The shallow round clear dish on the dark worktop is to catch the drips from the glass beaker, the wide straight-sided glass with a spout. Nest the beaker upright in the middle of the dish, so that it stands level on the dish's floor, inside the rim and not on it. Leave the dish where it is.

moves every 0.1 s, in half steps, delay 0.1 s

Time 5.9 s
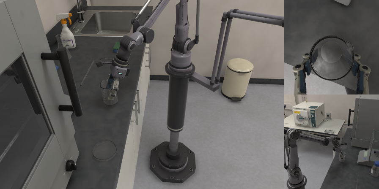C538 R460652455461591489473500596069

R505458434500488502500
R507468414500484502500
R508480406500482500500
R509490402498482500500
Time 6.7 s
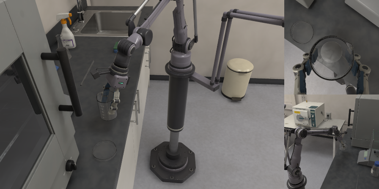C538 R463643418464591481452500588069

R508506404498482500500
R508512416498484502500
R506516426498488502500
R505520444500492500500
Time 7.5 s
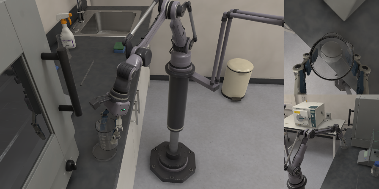C538 R466650391467591475439500579069

R500502500
hold
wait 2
R496500499
R493502497
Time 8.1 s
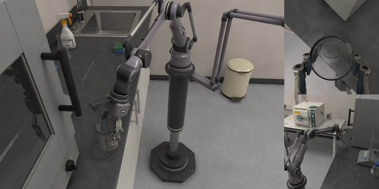C538 R465651390467591475439500579069

R493504495
R493504495
R491502496
R491502496
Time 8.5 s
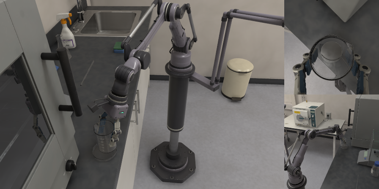C538 R464652389467591475439500579069

R493502497
R493504497
R493506497
R494506497
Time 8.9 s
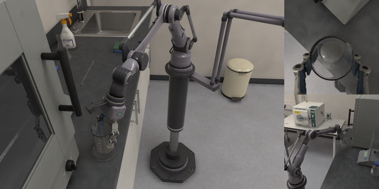C538 R462653389467591475439500579069

R496506497
R498508500
R500510500
R500510500
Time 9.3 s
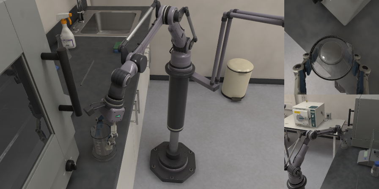C538 R461654388467591475439500579069

R500510500
R500510500
R500508500
R500506500
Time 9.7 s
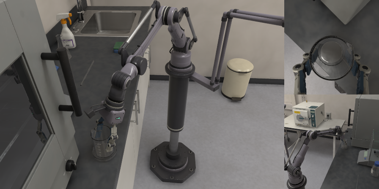C538 R461657388467591475439500579069

R500504500
R500504500
R500506500
R500500500
hold
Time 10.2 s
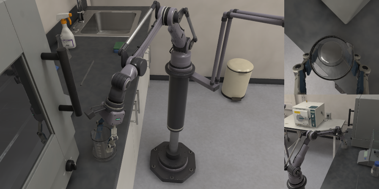C538 R461657388468591475439500579069

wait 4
R500500500500500498523
hold
R500500500500500500500
hold
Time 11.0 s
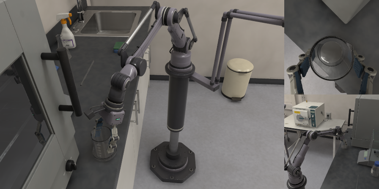C538 R461657388468592475439500579089

hold
hold
R502496500500500500514
R506486503
R509472508
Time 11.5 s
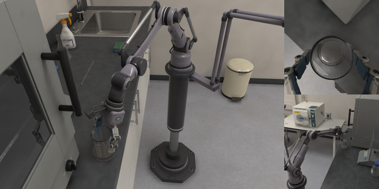C538 R461657388468591475439500579092

R514456513
R519440516
R523426517
R523422517
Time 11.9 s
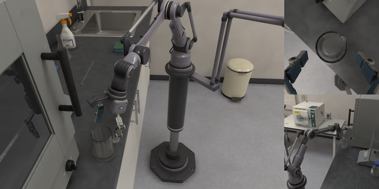C538 R465645391468591475439500579106

R520432514
R514448511
R509462506
R504478503
